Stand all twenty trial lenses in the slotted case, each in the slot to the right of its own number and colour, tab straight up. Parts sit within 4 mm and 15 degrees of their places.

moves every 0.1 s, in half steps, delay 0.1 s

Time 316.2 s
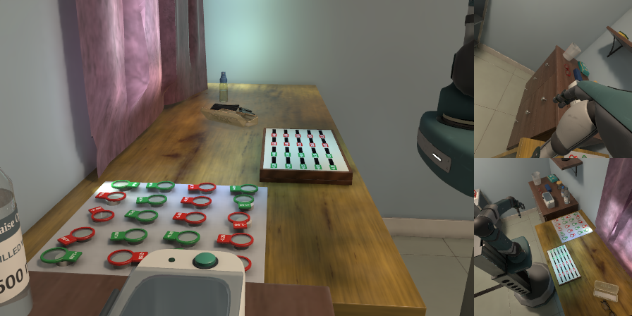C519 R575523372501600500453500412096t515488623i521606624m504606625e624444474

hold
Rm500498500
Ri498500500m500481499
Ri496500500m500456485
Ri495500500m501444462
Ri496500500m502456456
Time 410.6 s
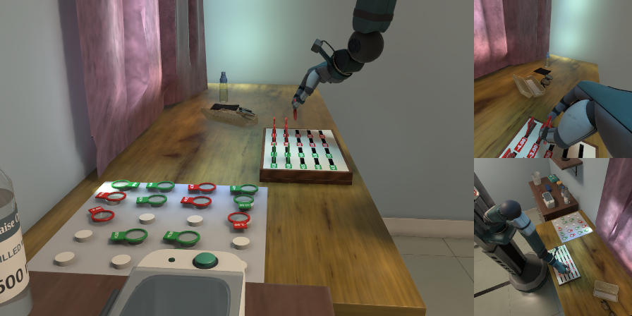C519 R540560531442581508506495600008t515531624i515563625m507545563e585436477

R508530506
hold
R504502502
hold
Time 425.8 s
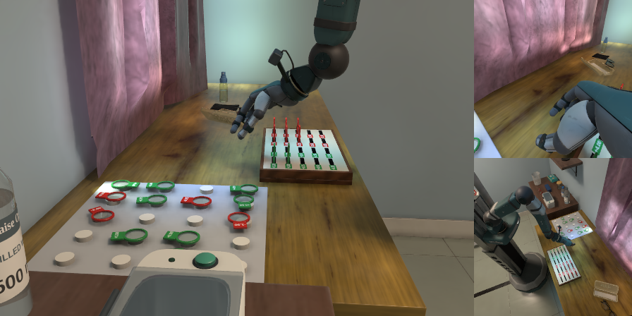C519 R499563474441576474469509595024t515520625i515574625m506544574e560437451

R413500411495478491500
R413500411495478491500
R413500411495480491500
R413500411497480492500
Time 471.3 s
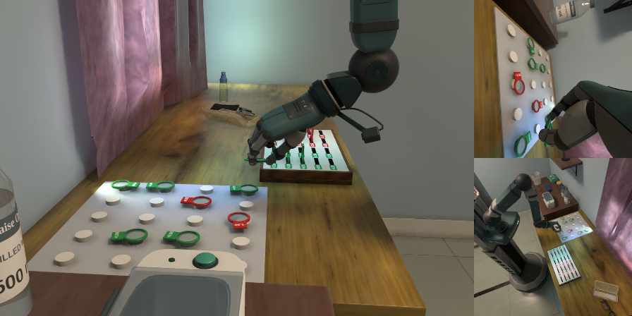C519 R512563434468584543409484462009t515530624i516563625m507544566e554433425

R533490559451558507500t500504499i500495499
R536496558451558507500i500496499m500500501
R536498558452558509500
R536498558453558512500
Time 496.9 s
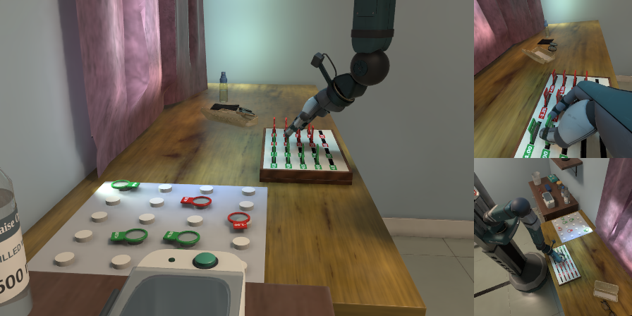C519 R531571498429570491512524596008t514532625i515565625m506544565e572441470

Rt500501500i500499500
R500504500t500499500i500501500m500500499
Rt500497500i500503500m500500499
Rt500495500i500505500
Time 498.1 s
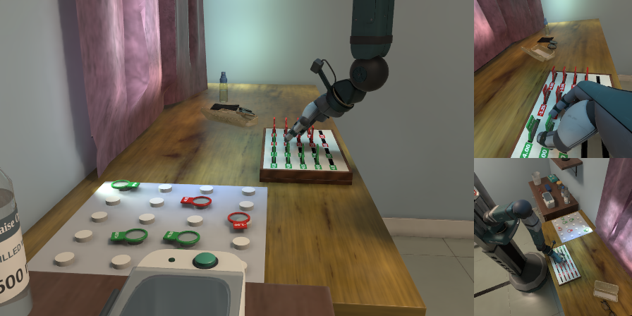C519 R531573498429570491512524596017t515524625i515570625m507543573e571443471

hold
R501494494500498500500
R500490489
R500492489500498500500
R500494491
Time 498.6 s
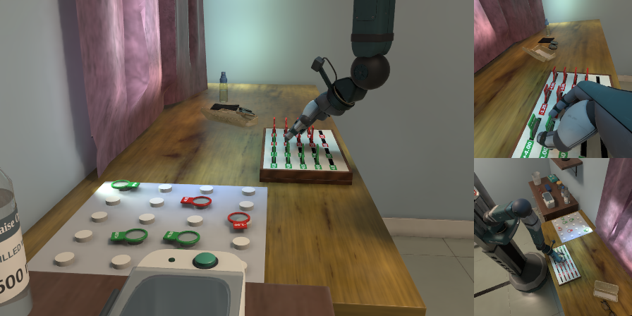C519 R531572497429570490511524596017t515524625i515569625m507543574e571442470

R499490497
R500482504
R500470504
R497462497501498498500t500497500i500503500
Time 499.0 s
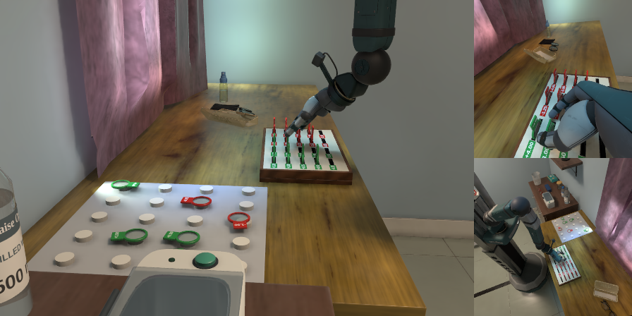C519 R531569497429570490511524596017t515524625i515569625m507543574e572440469

R484464471501488494500
R468474440502476490500
R454486412503466488500
R446492395504460486500
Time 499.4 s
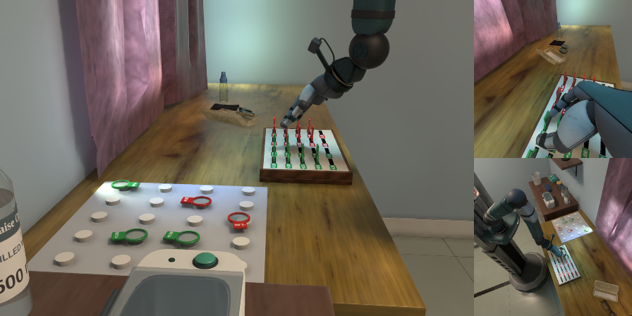C519 R527562488435574483500523597021t515522625i515572625m507543574e572432463

R445496388507456485500
R442498384507454485500
R440500384507454485500
R440498384508452486500
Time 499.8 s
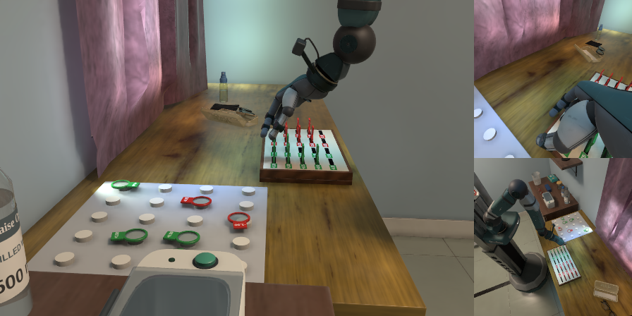C519 R515562464452582467470520593022t515522625i515572625m507543574e566428449

R441498382508452486500
R443498383508454488500
R441498382508454488500
R442500380509454489500
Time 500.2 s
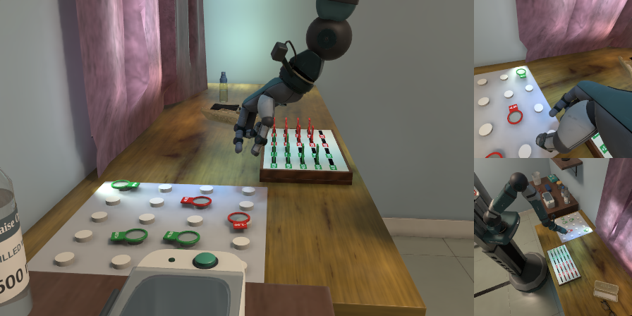C519 R504561439474588460441519579022t515522625i515572625m507543574e561427435

R443500378509454489500
R442498380509456489500
R442498380509456491500
R444504381510458491500
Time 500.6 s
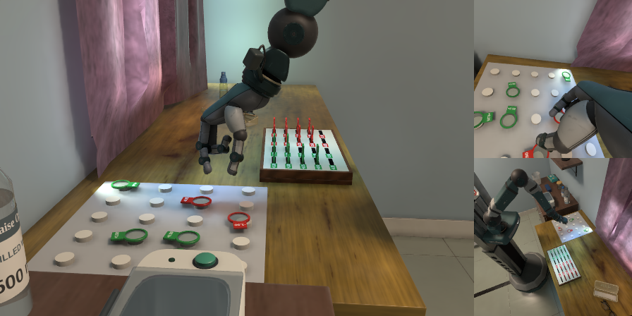C519 R492562414496592461419520556022t515522625i515572625m507543574e557428421

R450524390510462493500
R458544407507468494500
R476552446503482497500
R492548479
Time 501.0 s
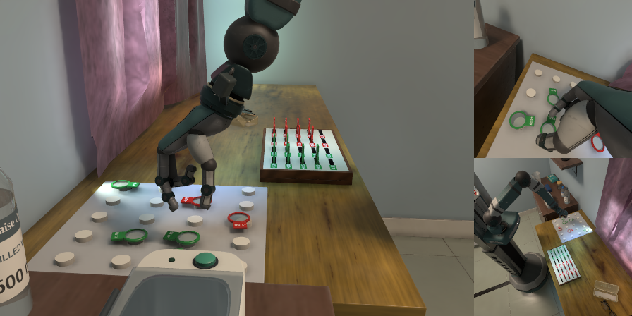C519 R482568393511594469409522534022t515522625i515572625m507543574e551437408

R502528496
R502510501
hold
hold
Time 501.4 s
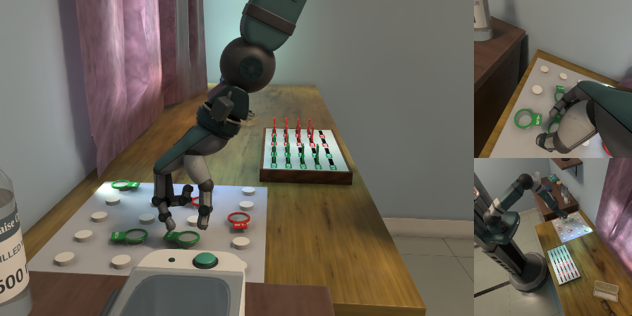C519 R482573392511594469408522533022t515522625i515572625m507543574e549443407

R500518500
R500536500
R500538500
R501530503
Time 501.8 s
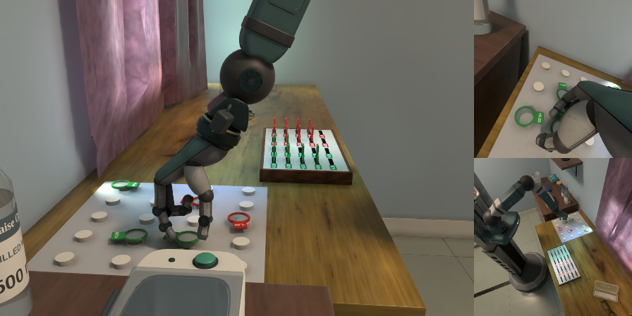C519 R482578392511594469408522533022t515522625i515572625m507543574e547446407

R506514507
R509504510500500500500
R506500507
R503498503
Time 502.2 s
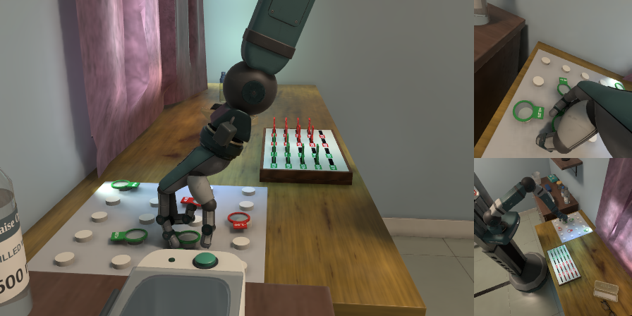C519 R483581393511594469408522534022t515522625i515572625m507543574e546448407

R500490500
R497482501497504501500
R496482520488526508500
R493488541476548515500
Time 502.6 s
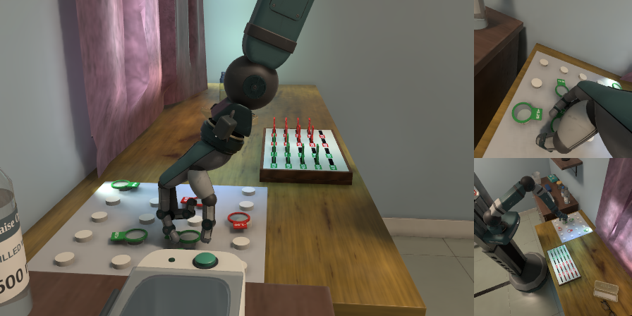C519 R483579394508594467409521537022t515522625i515572625m507543574e547447407

R492500551470558519500
R494510548470554519500
R498520530479534513500
R500522511
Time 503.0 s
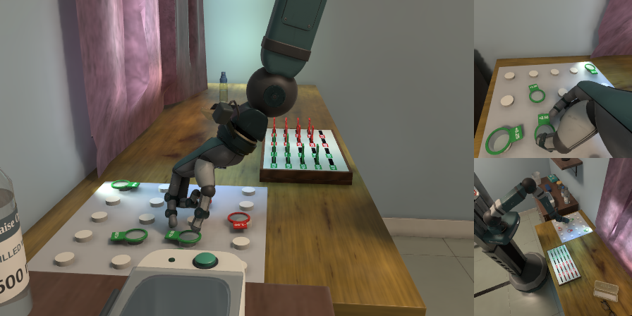C519 R480579402480584449427521565022t515522625i515572625m507543574e546448413

R495514491497502501500
R493506477496502505500
R495504472493502516500
R500504471493500525500
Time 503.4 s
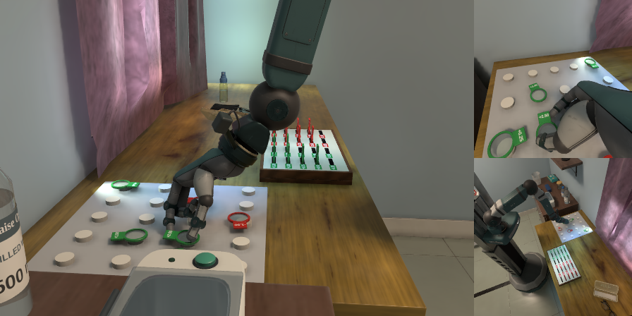C519 R479582400475581447428521566022t515522625i515572625m507543574e544451412

R503506479504490530500
R503506488518478528500
R501502492539462502500
R498494495556446477500
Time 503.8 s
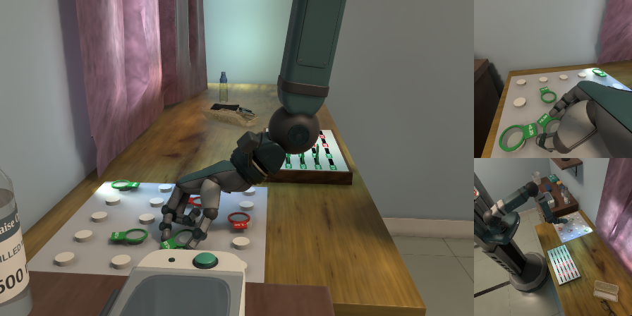C519 R479583396467580450418502558022t515522625i515572625m507543574e543457410

R499492497562436473500
R501496498561432481500
R503498493556428492500
R505498489553428499500
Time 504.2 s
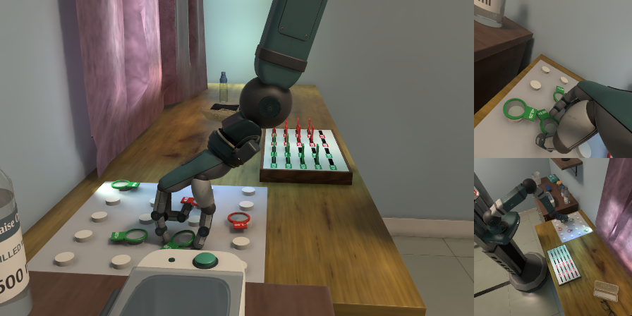C519 R480583397498599484401500513022t515522625i515572625m507543574e545451409

R507500490552428506500
R509500491549430513500
R510502493543440517500
R509502500536452518500
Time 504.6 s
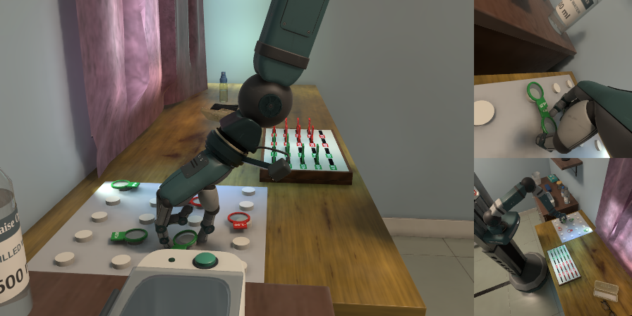C519 R481583396490597520408499460022t515522625i515572625m507543574e546450405

R509502504532460521500
R510502507530464522500
R511504505529468524500
R512506503526470525500
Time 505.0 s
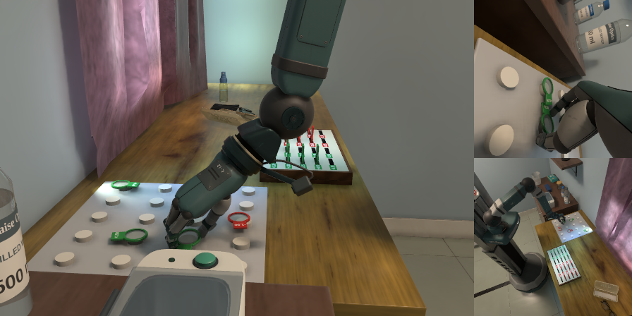C519 R482583398467587537425499434022t515522625i515573625m507543574e545451404

R518504499517482516500
R525502498
R526500501498502499500
R522498501
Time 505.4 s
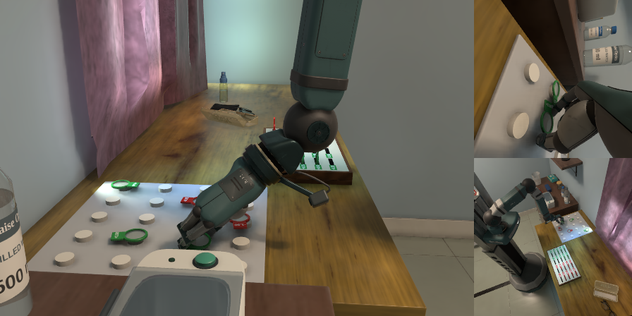C519 R486583397454579541433499426022t515522625i515573625m507543574e545453403

R512502499506494507500
R500502496514486517500
R497502497511488514500
hold
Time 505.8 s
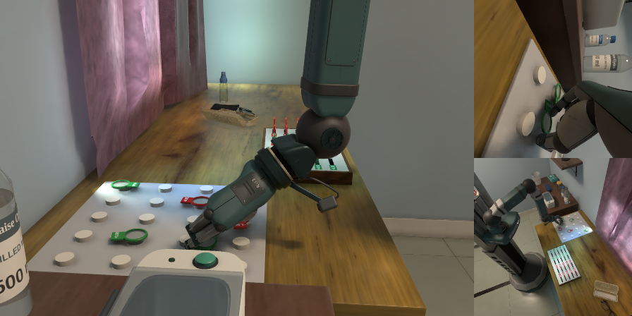C519 R488583397447574542437499422022t515522625i515573625m507543574e545454402

hold
hold
hold
R504502502498502499500t500496500i500503500
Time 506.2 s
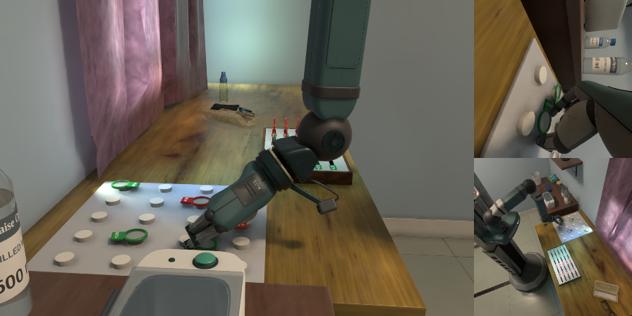C519 R487583397446573542438499422022t515522625i515573625m507543574e544455402

R505502504496504500500
R503502503494506499500
R502502501493506497500
R500502500t501497500
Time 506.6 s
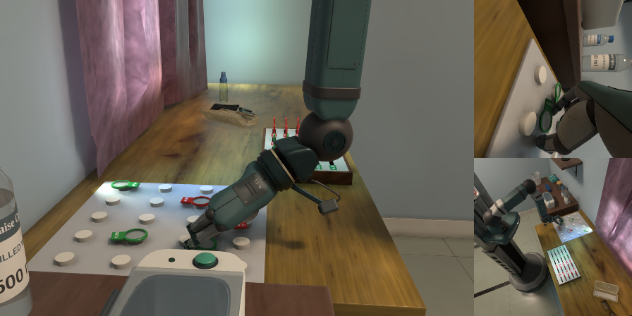C519 R488583397447575541435496424025t514520625i515575625m507543574e544455402

hold
Rt503497500
Rt503504500i500495500
Rt502505500
Ri500495500
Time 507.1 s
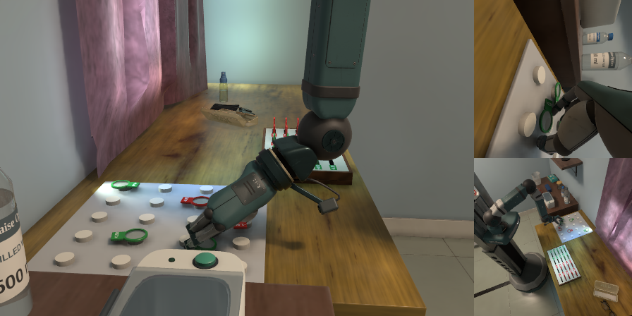C519 R488583397448575541435496424024t513520624i515573625m507543574e544455402

Rt502505500i500495500
R499502497t502505500i500495500
Rt502505500i500495500
Rt502506500i500495500
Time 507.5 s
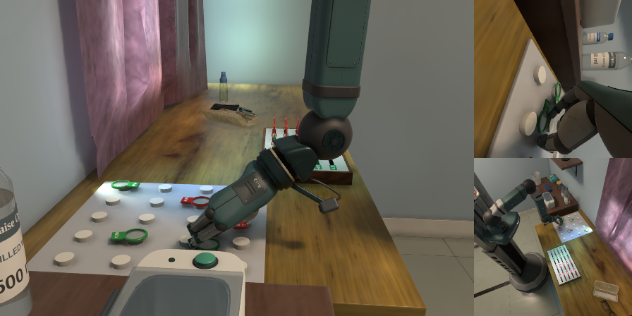C519 R488583398449575541435496424019t513522625i515568625m507543574e544455402

Rt503507500i500497500
Ri499500500
Rt503507500i500501500
Rt502506499i500495499
Rt503509498i501491498m500500497
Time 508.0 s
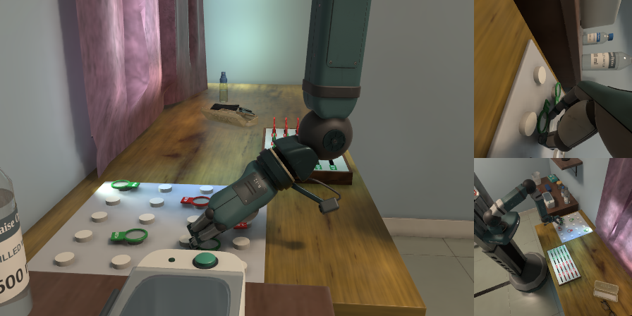C519 R488583398448575541435496424015t513525625i515567626m507543574e544455402

hold
R500498500t503508498i501491498m500500497
R500496500m500500497
R500492500m500500497
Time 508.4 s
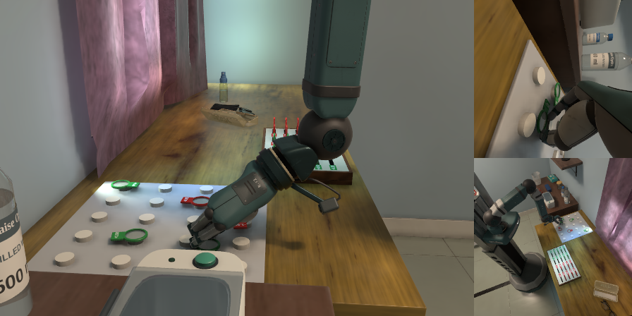C519 R488583397448575540435496424007t514531623i515564625m507544571e544455402

R499490502m500500497
R499488502t500502500i500497500m500500497
R500490500t500502500i500497500m500500497
Rt500500502i500500502m499500506
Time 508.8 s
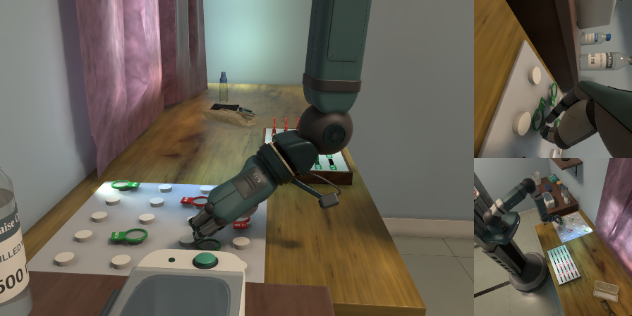C519 R488581397448575540435496424000t515535623i516556624m507544568e545453402

R500498500t500500501i500499501
Rt500501501i500498501
R500500500t500504500i501495500
Rt500504500
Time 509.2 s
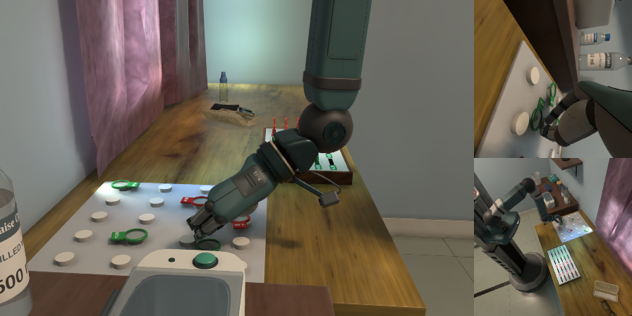C519 R488581397448575540435496424000t515536624i516555626m506543574e545452402

R500490500t500489500i499511500
R500470500498502499500t499476500i498527500
R501456498487510494500t500472500i499531500
R498456495466526487500i499522499
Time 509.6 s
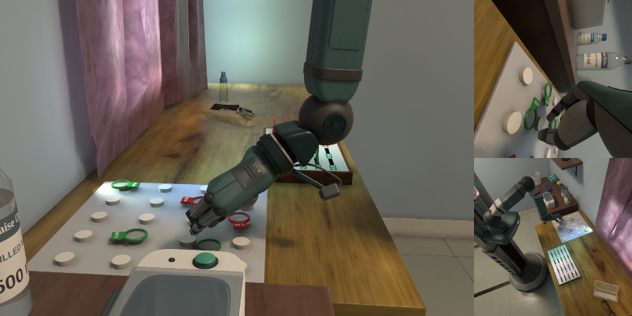C519 R488576397450577540434495425018t515524625i515568626m506544574e546450402

R496466494453540483500i500510499
R495480491448546479500
R495492491448546479500t500499500
R496496494449548482500
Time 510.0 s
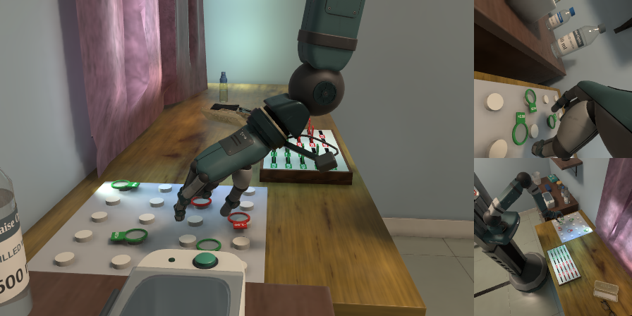C519 R488571395470593521414483453040t515509624i515584625m506544574e550441404

R499498493450550480500
R499498493452550481500
R497500492451552482500
R499502493453552483500
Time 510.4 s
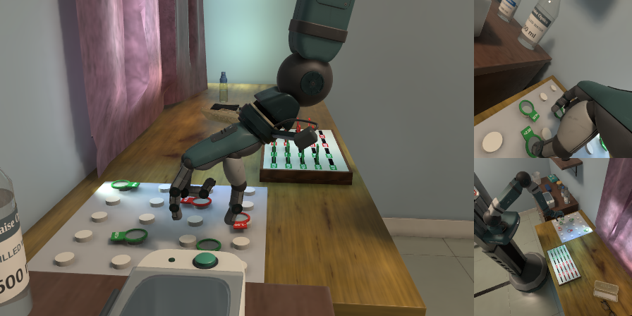C519 R488571392487599492401486495040t515509624i515584625m506544574e551439405

R500508496461544485500
R500516496474530489500
R499518497485516493500
R500510500495506498500
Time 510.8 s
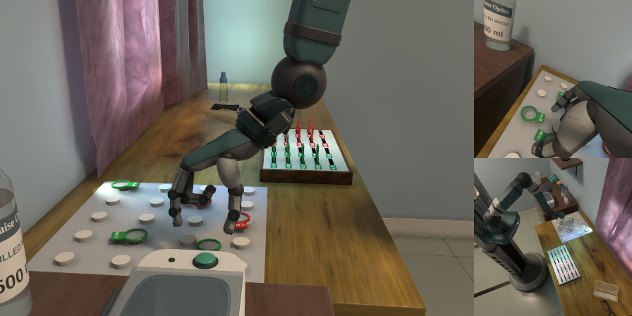C519 R488573390491595470403499525040t515509624i515584625m506544574e550441405

hold
hold
hold
hold
Rt500498500i500503500
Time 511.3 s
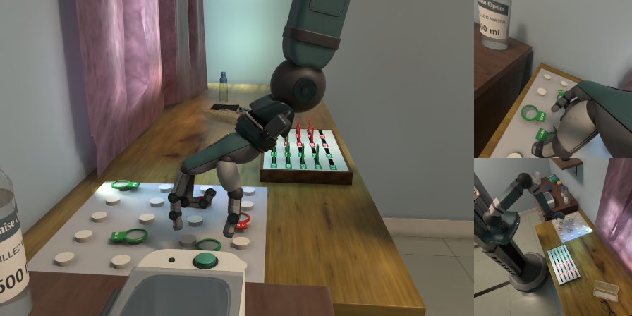C519 R488574390491595469404500527040t515509624i515584625m506544574e549442405

Rt500492501i500510501
Rt500485500i500517500
Rt500482499i500517499
Rt500486498i500511498
hold
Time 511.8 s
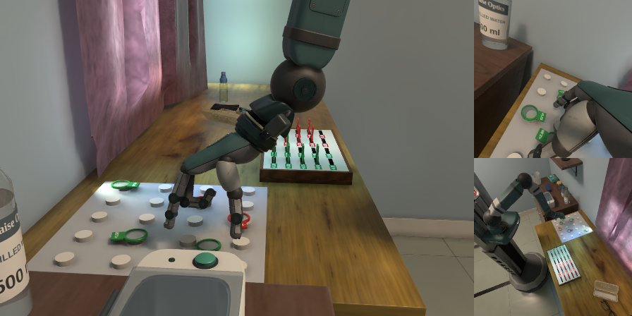C519 R488574390491595469404500527062t515496625i515601625m506544574e549442405

hold
hold
R502514501t500504501i500493501
R502526501t500511501i500484500
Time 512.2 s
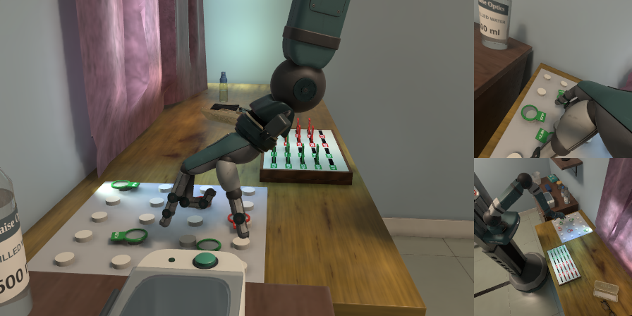C519 R488574390491595469404500527072t515488623i515605624m506544574e549442405

R500520500t500513501i500484498
Rt500512498i500487491
Rt500510493i501487483
Rt500512487i501489486
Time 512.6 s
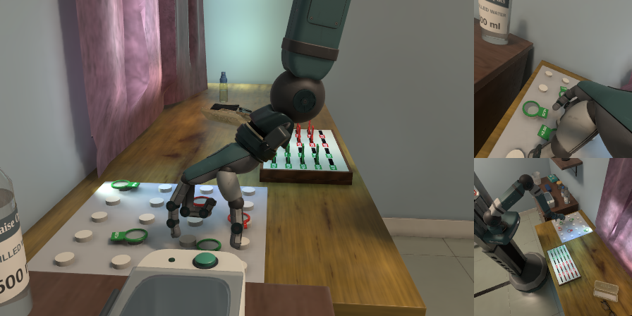C519 R488577390491595469404500527050t515501624i515587622m506544574e548445405

Rt500511484i501490491
Rt501512488i500497498
Rt501511493i501495499
Rt499501500i500498499
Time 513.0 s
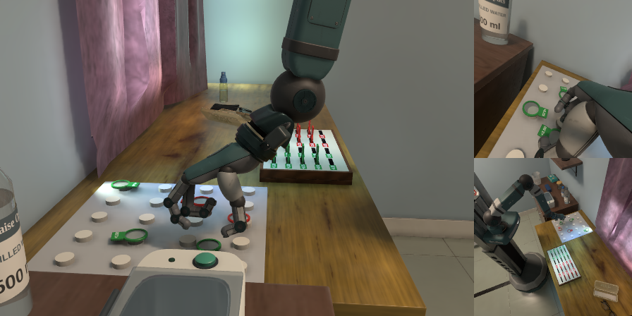C519 R488577390491595469404500527029t516515609i516574608m506544574e548445405

Rt500502500i500497500
Rt500498499i500499500
Rt500502498i500497499m500500499
Rt501503499i500499500m501500500
R500504500t500501500i500498500
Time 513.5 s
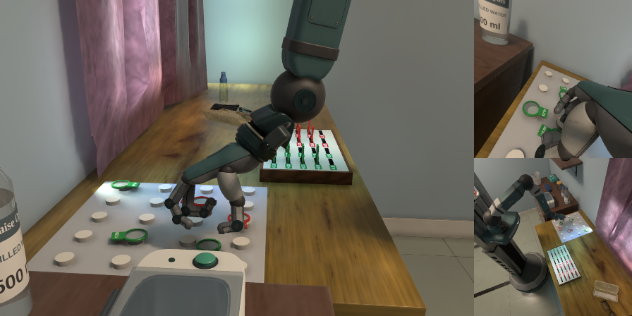C519 R488577390491595469404500527023t516519606i517571607m506544574e548445405

R500522500t500502500i500497500m500500498
R500538500t500501500i500501500m500500501
R500538500
R500530500
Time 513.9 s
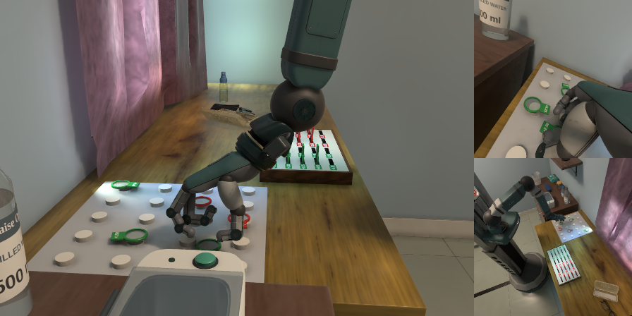C519 R488582390491595469404500527019t516522606i517568607m506544573e546449405

R502522501
R499512502
R499506502
hold
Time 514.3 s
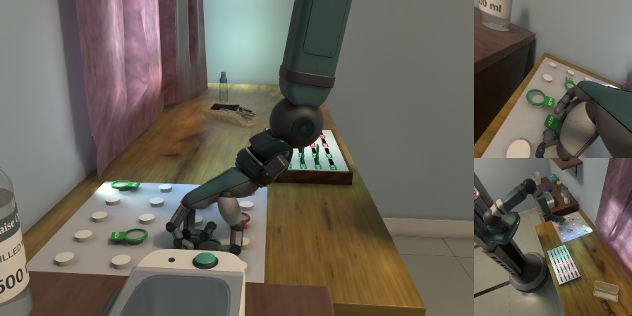C519 R488587390491595469404500527020t516522606i517571607m507544575e545453405

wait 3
R502500501
R502502501
R500502500t501505500i501495500
hold
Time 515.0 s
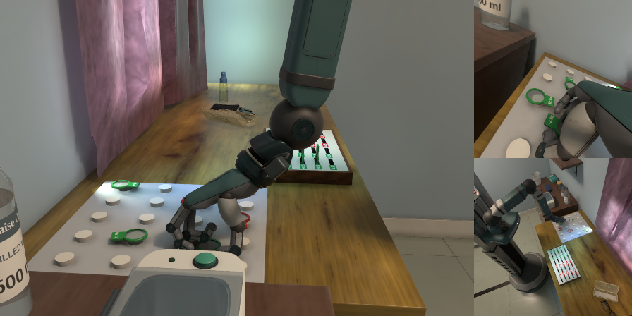C519 R488587390491595469404500527020t516522606i517571607m507544575e544454405

hold
Ri500495500
Rt500502500
Ri500496500
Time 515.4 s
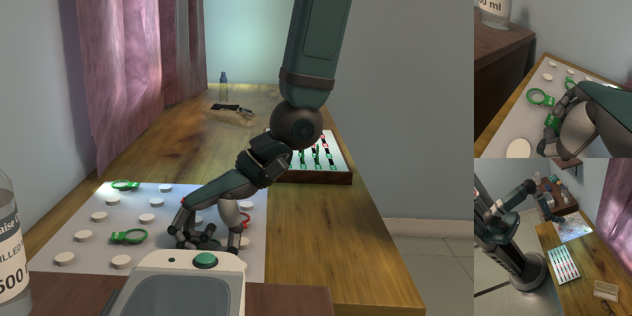C519 R488588390491595469404500527013t517527606i518566607m507544575e544454405

Rt500503500i500495500
Rt500503500
Rt500501500i500499500
R500502500t500502499i500498499m500500499
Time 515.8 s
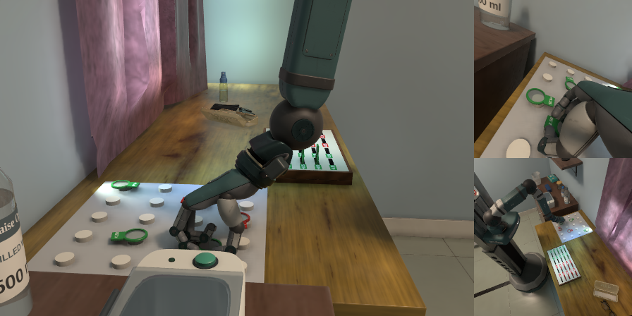C519 R488587390491595469404500527009t517529607i518562608m507544575e544454405

Rt501504498i501496498m500500497
Rt500503498i501496498
Rm500500497
R500502500m500500497
Rm500500497
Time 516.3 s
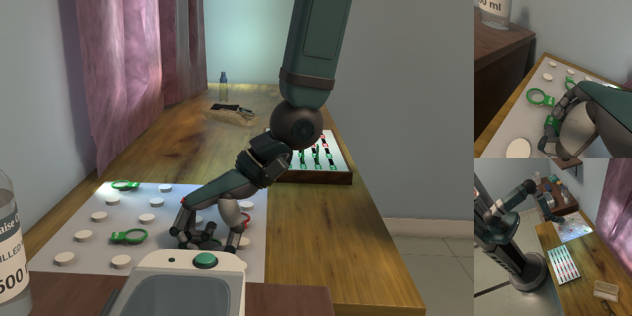C519 R488588390491595469404500527009t518530607i518562608m507544571e544454405

hold
Rm500500497
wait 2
R500496500m500500497
R500490500
R500484500
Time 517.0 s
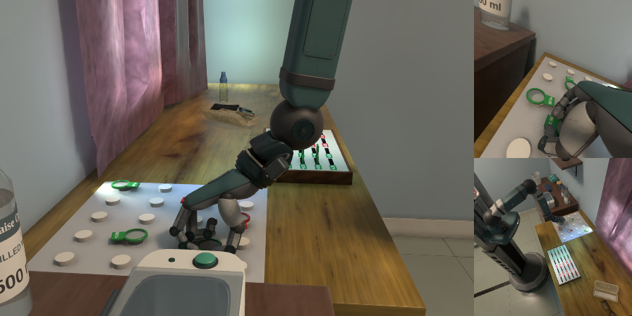C519 R488587390491595469404500527009t518530607i518563608m507544566e544454405

R500482500m500501498
R500478500
R500474500
R502472501
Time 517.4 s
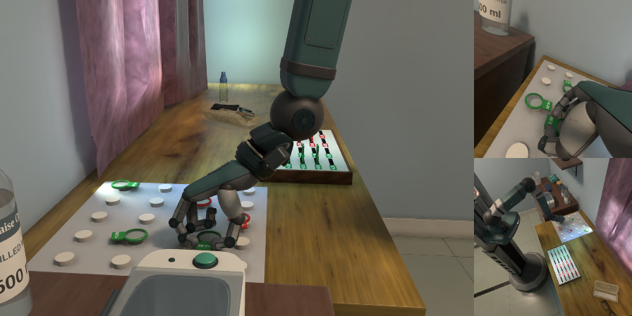C519 R488583390491595469404499527009t518530607i518563608m507545564e546450405

R500470500
R500482500
R500494500
hold
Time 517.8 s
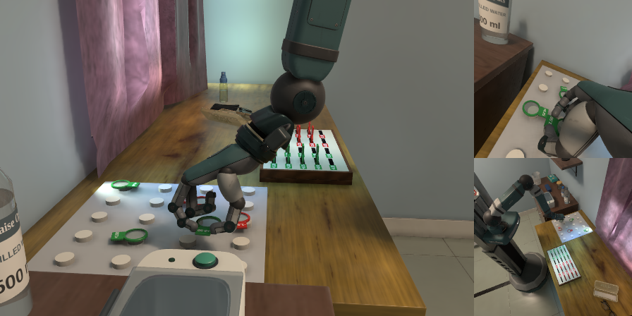C519 R488578390491595469404499527009t518530607i518563608m507545563e548445405

hold
R524508504500498504500
R549516509503496508500
R557518510502496510500
R553516508502496510500
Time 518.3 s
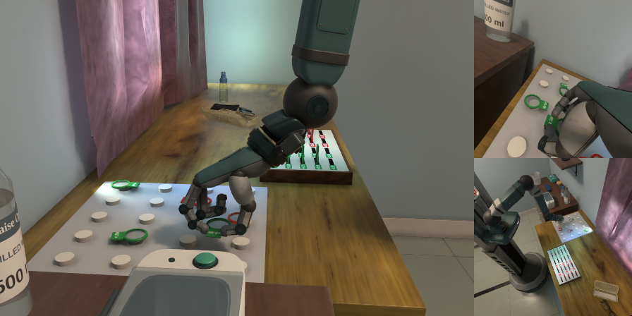C519 R494579391489595470403496525009t518530607i518563608m507545563e547446405

R532510506
R512504503
hold
hold
